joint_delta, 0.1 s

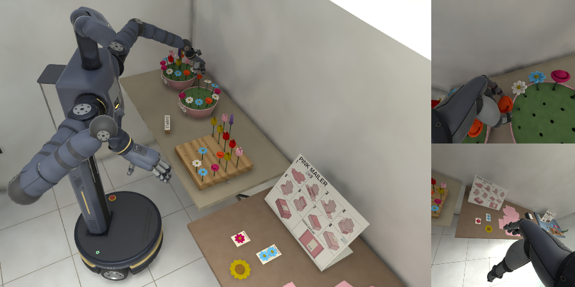R joints 93 107 -50 120 -79 91 -163, 329 -460 496, 0 0 -100, 100 0 0, 96, tips 15 -12 123, 21 106 124, 4 106 125, -13 107 122, -28 104 102. L joints 67 85 -96 69 97 -33 33, 457 662 129, 3 -29 -96, -71 -68 19, 22, tips 14 -20 124, 15 -70 126, 7 -45 63, -10 -43 56, -22 -42 51. Torso joints 818. Base. Camera 486 -1147 1321, 4 71 -70, 100 0 7

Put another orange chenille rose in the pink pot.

Rt500500500 L487492491498500522509485t501487497i502513497m500500500r500500500l500500500 B500500500
